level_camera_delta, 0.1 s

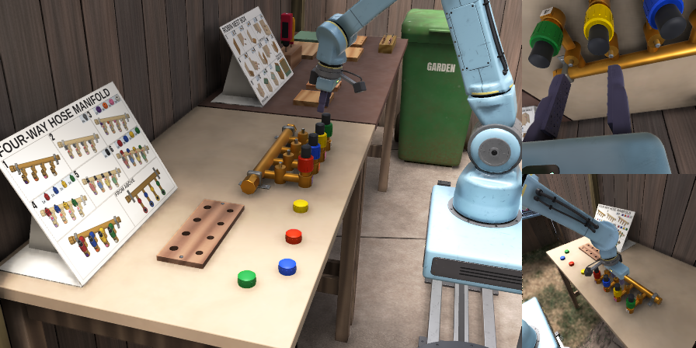R 158 503 1443, -14 99 6, -35 0 -94, 41. Camera 662, 0 44 90, 100 0 0

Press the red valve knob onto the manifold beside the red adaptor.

R486503449498503498500
